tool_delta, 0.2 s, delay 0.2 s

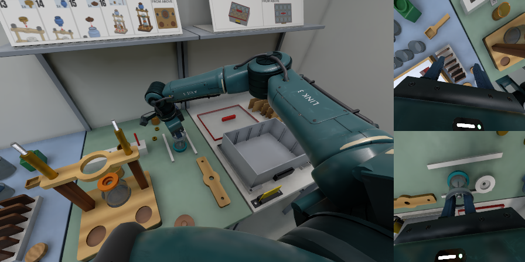R -72 417 428, 22 97 13, -47 -1 88, 19. L -474 306 163, 8 98 19, 94 -1 -35, 68. Base. Head -23 42. Camera 1269, 0 67 74, 100 0 0

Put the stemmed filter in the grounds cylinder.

R502491500500498500541 L500500500
